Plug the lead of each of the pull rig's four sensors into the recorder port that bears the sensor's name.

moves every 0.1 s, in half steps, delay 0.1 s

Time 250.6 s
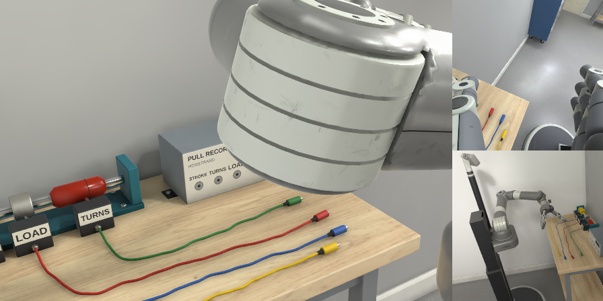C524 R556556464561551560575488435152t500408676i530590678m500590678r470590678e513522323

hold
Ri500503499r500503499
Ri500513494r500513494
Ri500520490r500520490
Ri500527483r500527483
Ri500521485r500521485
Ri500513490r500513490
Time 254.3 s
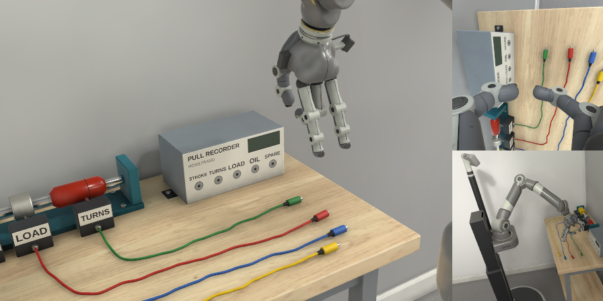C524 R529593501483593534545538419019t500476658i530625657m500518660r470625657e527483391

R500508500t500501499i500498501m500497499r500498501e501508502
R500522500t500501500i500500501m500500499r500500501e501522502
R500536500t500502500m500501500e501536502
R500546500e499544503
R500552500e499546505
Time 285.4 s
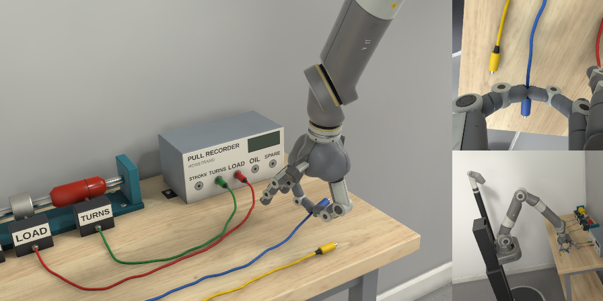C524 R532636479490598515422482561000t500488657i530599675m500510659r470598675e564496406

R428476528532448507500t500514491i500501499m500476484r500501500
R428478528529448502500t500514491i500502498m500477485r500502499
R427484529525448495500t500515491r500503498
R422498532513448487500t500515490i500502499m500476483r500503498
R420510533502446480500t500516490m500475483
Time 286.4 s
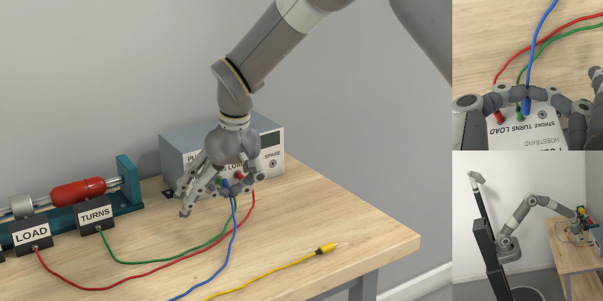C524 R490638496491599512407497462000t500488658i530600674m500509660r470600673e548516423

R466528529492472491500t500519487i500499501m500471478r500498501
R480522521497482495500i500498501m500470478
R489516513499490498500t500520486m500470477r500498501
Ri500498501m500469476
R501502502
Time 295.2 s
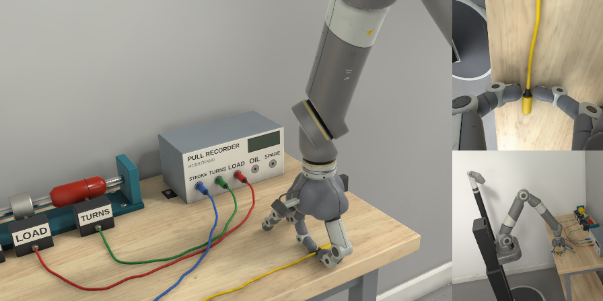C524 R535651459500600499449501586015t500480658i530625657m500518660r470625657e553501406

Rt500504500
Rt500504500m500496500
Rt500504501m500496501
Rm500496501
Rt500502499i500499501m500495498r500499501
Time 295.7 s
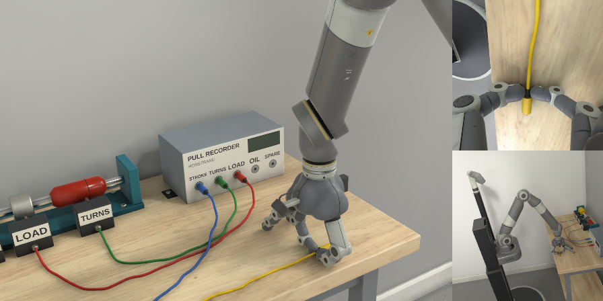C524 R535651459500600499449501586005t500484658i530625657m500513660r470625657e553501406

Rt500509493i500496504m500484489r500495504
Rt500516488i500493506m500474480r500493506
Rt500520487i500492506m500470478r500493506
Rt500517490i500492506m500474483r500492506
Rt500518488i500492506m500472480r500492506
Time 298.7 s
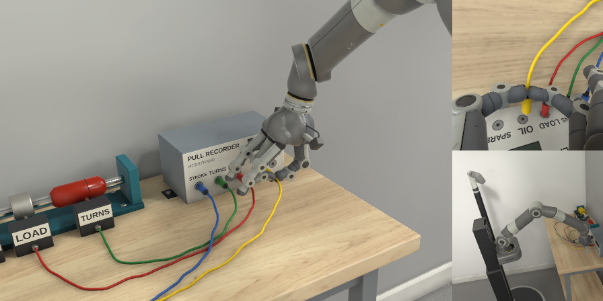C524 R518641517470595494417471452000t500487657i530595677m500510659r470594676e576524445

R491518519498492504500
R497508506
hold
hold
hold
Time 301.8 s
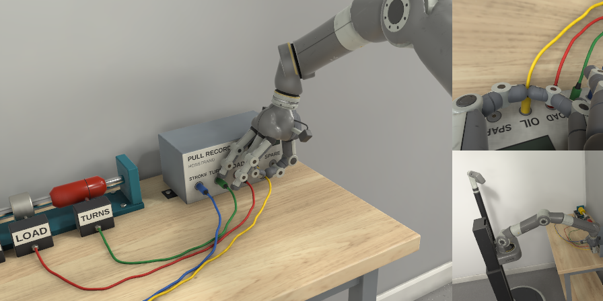C524 R514642525471595488419469450000t500487658i530603672m500510660r470602673e572538452

Rt500492501i500522486m500508500r500521487
Rt500491501i500517488m500510501r500516489
Rt500492501i500512490r500511491
Rt500497500m500503500
hold
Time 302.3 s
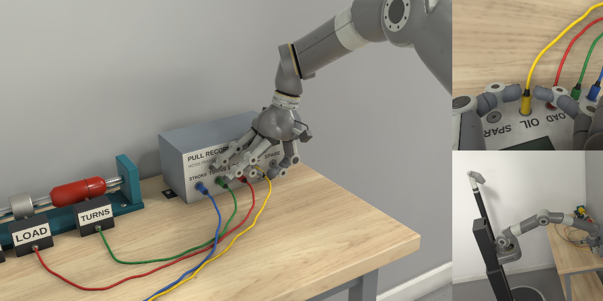C524 R514642525471595488419469450017t500479658i530621660m500519660r470624657e572537452

Rt500501500i500504496m500499500
hold
hold
R502494496
R505484492
R507470484502500499500
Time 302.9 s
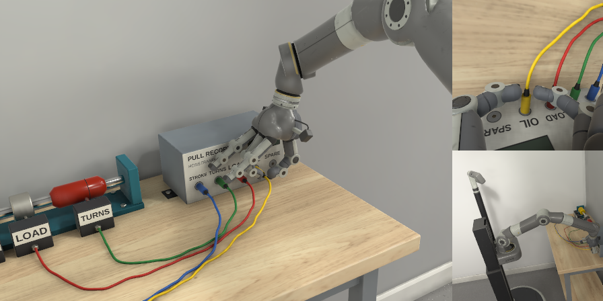C524 R514641525471595488419469450015t500479658i530622660m500518660r470625657e573536451

R507460477506502499500t500496500m500504500
R509452464517502497500t500494500m500506500
R509450453527504495500t500496500m500504500
R507448445535504496500t500491500m500509500
R508450442536504495500t500499500m500501500
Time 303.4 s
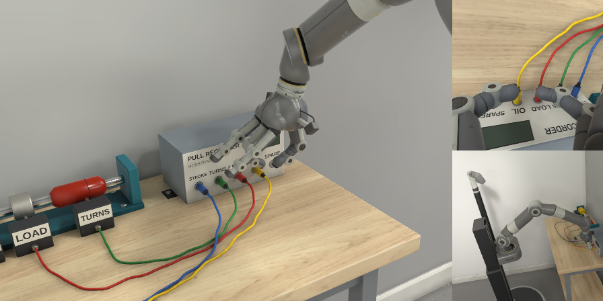C524 R517627513474596511416484448030t500472658i530622660m500526660r470625657e576512434

R508450442536504495500t500492500m500508500
R506454443536506495500t500493501m500507500
R506464455529504494500t500493500
R503476470520502495500
R502488487511502498500
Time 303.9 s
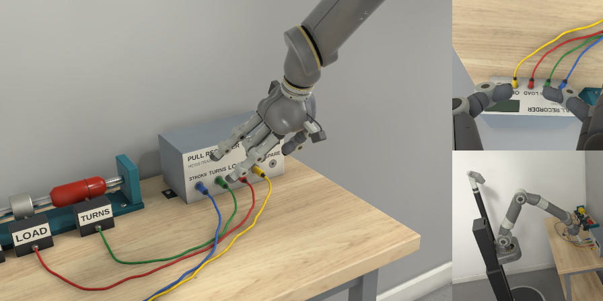C524 R518617502478590537414500448044t500466658i530622660m500533660r470625657e574494410

hold
hold
hold
hold
hold
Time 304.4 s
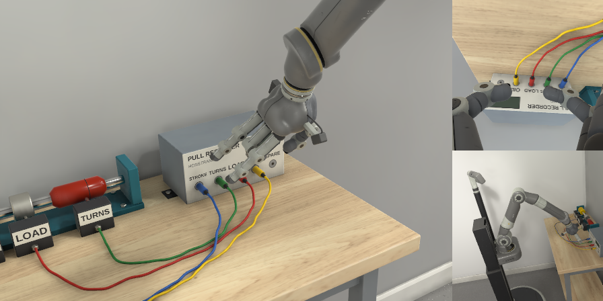C524 R518617502478590538414501449045t500465658i530622660m500533660r470625657e574494409

hold
hold
hold
hold
hold
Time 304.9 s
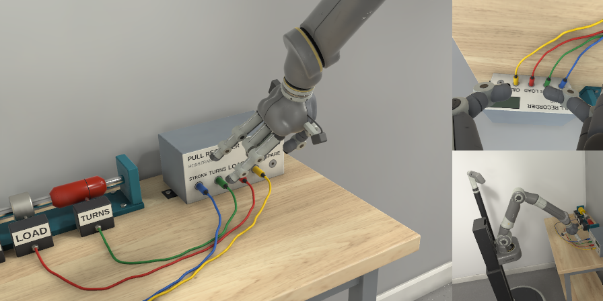C524 R518617502478590538414501449045t500465658i530622660m500533660r470625657e574494409

hold
hold
hold
hold
hold
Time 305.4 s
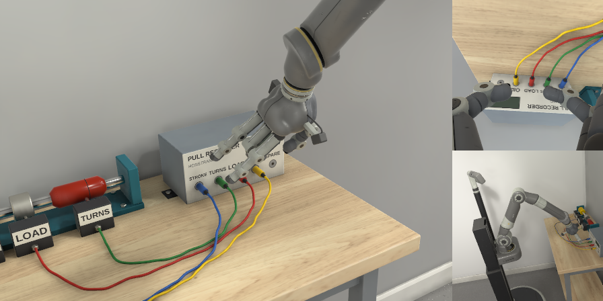C524 R518617502478590538414501449045t500465658i530622660m500533660r470625657e574494409

done
